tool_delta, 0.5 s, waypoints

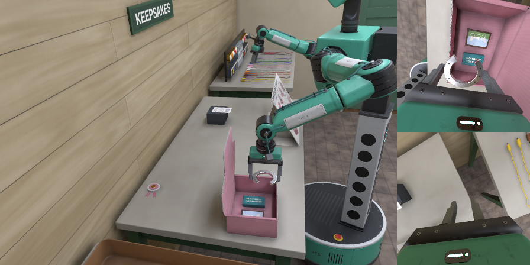R 331 589 2119, -23 96 15, 53 -1 85, 34. L 194 712 964, 0 100 1, -97 0 23, 93. Base. Camera 861, -4 46 89, 100 8 0

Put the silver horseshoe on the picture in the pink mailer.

R500500500 L578535521500501497491 B500500500
